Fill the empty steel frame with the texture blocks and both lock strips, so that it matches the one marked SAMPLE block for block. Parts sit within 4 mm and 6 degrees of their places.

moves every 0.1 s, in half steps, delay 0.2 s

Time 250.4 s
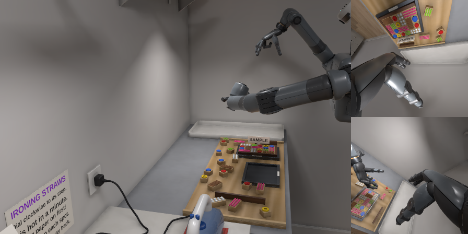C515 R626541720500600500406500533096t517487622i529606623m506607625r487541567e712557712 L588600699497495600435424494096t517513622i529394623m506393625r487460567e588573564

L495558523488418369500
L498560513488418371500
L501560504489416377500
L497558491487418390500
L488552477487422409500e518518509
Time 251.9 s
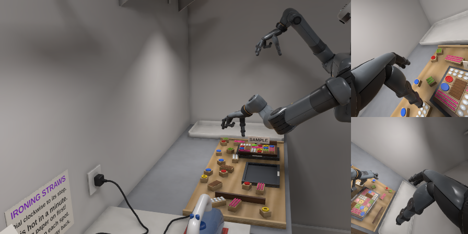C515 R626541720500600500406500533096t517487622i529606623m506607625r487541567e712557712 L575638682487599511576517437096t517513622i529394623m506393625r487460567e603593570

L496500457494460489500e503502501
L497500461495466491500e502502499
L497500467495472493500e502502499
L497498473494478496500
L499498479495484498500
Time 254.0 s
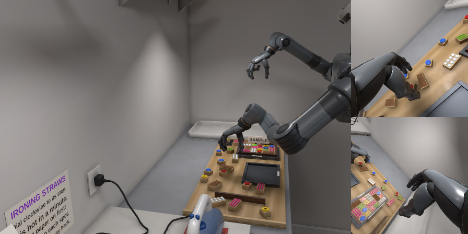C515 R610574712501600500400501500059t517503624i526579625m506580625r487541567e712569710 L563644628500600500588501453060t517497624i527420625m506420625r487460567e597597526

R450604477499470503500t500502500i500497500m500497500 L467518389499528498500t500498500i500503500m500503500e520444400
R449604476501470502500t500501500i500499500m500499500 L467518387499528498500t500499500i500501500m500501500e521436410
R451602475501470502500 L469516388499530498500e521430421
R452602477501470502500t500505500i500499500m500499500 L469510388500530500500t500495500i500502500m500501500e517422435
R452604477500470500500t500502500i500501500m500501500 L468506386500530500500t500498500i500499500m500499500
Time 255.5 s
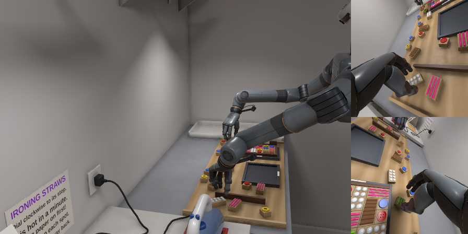C515 R573652693501600500431501428043t517517624i526576625m506576625r487541567e673594699 L542655552501600500537499407043t517483624i526424625m506424625r487460567e606557483

hold
L500500500
hold
hold
L488498502502504499500t500498500i500501500m500502500
L475498507502506499500t500495500i500502500
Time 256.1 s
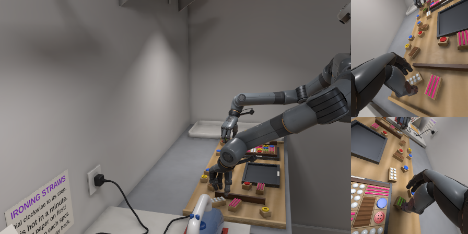C515 R571656692500600500434500425043t517517624i526576625m506576625r487541567e671595697 L542656552501600499537499407043t517483624i526424625m506424625r487460567e606558483

L471502508502506499500t500498500i500501500
L473504507502504499500
L482506504
L494506502
hold
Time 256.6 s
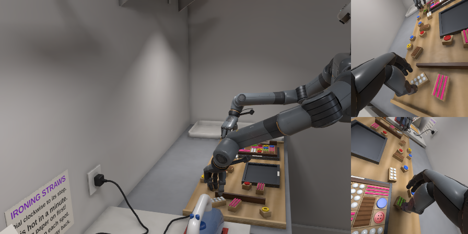C515 R571656692500600500434500425043t517517624i526576625m506576625r487541567e671595698 L537656553501600501533500406038t517480624i526425625m506426624r487460567e603562486

hold
L499500498
hold
hold
hold
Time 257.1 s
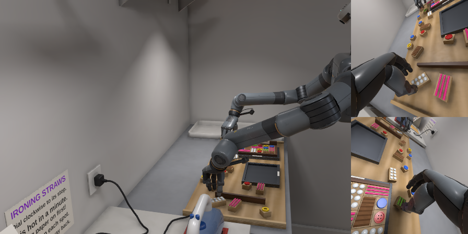C515 R571656692500600500434500425043t517517624i526576625m506576625r487541567e671595698 L535657553501600501533501406039t517481624i526425625m506426624r487460567e602563487

hold
Le513524493
Le522544490
Le526550491
Le526550495
Le527554499
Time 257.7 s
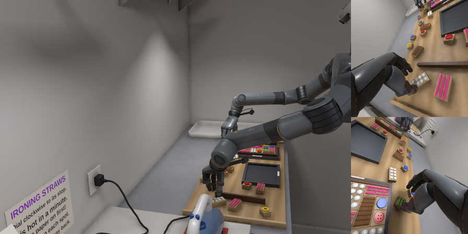C515 R571656692500600500434500425043t517517624i526576625m506576625r487541567e671595698 L535657553501600501533500406039t517481624i526425625m506426624r487460567e605567485

L502502499e529558503
Le528560507
Le528562513
Le528564520
Le528564526
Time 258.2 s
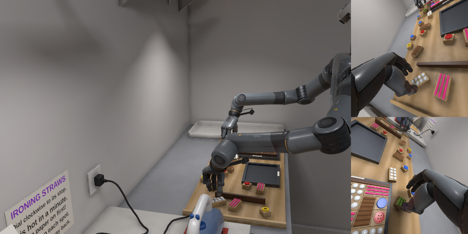C515 R571656692500600500434500425043t517517624i526576625m506576625r487541567e671595698 L535657553501600501533501405039t517481624i526425625m506426624r487460567e612582485

L502502499e527564535
L502502499499500498500e524558538
Le513536525
hold
hold
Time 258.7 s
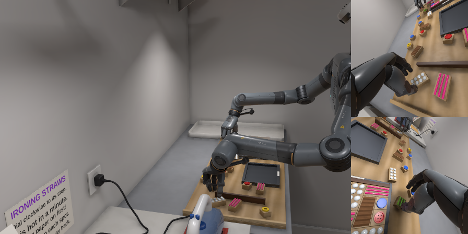C515 R571656692500600500434500425043t517517624i526576625m506576625r487541567e671595697 L535657553501600502532501405039t517481624i526425625m506426624r487460567e620599493

hold
L500510500
L498524501
L497536503501500502500
L497542503
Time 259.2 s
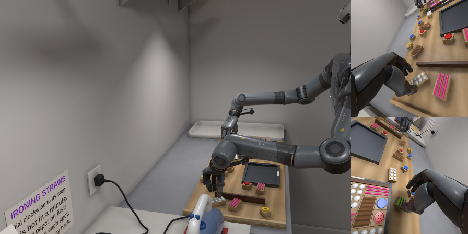C515 R571656692500600500434500425043t517517624i526576625m506576625r487541567e671595698 L535658553501600501533501405039t517481624i526425625m506426624r487460567e620601494

L500540500
L500532500
L501522502
L500512500
hold
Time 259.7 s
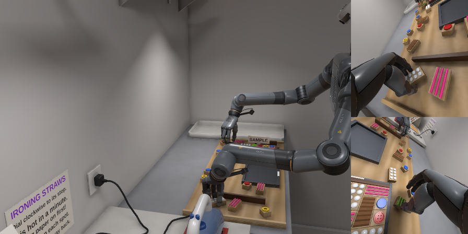C515 R571656692500600500434500425043t517517624i526576625m506576625r487541567e671595698 L534668554501600502533501405039t517481624i526425625m506426624r487460567e620604498

hold
Lt500497500i500503500m500503500
Lt500495500i499505500m500505500
Li499505500m500505500
Lt500495500i499506500m500505500
Lt500495500i499506500m500505500
